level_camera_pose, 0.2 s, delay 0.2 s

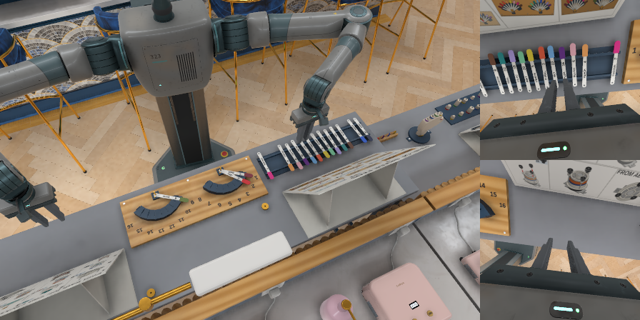R -582 954 380, 0 100 0, -92 0 -40, 38. L 247 994 731, -1 100 0, -90 -1 -44, 17. Base. Camera 1067, 1 85 53, 100 -1 0
R354738345500600500408500460038 L562749433499600500410499456017 B500500500

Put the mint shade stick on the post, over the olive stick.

R355738345 L583755442500600500408500460017
